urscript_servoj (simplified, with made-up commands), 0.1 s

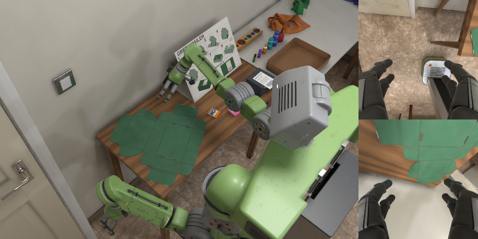R joints 12 42 31 25 60 -102 -100, 735 -209 967, 29 42 -86, -55 81 21, 109, tips 18 -62 147, 18 62 147, -18 62 147, -18 -62 147. L joints 26 -37 92 55 58 -141 122, 413 346 943, 4 -3 -100, 4 -100 4, 109, tips 18 62 147, 18 -62 147, -18 -62 147, -18 62 147. Torso joints 734. Base. Camera -87 558 2182, 42 -45 -79, -72 -69 0
right: servoj([0.2009, 0.7328, 0.5356, 0.4335, 1.0530, -1.7866, -1.7463])
right: rq_move(36)
right: set_thumb([0.018, -0.062, 0.147])
right: set_index([0.018, 0.062, 0.147])
right: set_middle([-0.018, 0.062, 0.147])
right: set_ring([-0.018, -0.062, 0.147])
left: servoj([0.4557, -0.6426, 1.6098, 0.9662, 1.0068, -2.4607, 2.1250])
left: rq_move(35)
left: set_thumb([0.018, 0.062, 0.147])
left: set_index([0.018, -0.062, 0.147])
left: set_middle([-0.018, -0.062, 0.147])
left: set_ring([-0.018, 0.062, 0.147])
set_torso([0.734])
set_base([0.000, 0.000, 0.0000])

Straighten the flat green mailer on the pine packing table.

right: servoj([0.2011, 0.7316, 0.5369, 0.4340, 1.0540, -1.7877, -1.7459])
right: rq_move(63)
right: set_thumb([0.018, -0.056, 0.147])
right: set_index([0.018, 0.053, 0.147])
right: set_middle([-0.018, 0.053, 0.147])
right: set_ring([-0.018, -0.053, 0.147])
left: servoj([0.3648, -0.5522, 1.5948, 0.8868, 0.9958, -2.3769, 2.2135])
left: rq_move(64)
left: set_thumb([0.018, 0.056, 0.147])
left: set_index([0.018, -0.051, 0.147])
left: set_middle([-0.018, -0.051, 0.147])
left: set_ring([-0.018, 0.051, 0.147])
